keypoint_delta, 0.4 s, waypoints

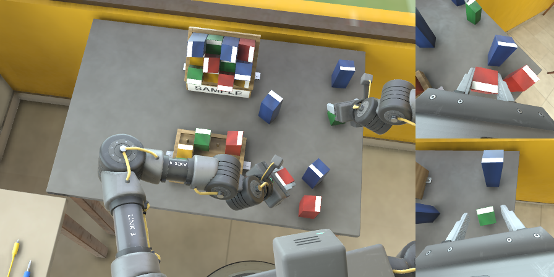R 386 1274 605, -10 84 54, 98 0 18, 70. L 205 1281 389, 59 71 39, 55 0 -83, 43. Base. Camera 1366, 0 93 37, 100 0 0

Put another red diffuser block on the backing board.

R500500500 L457436496471500555472501511
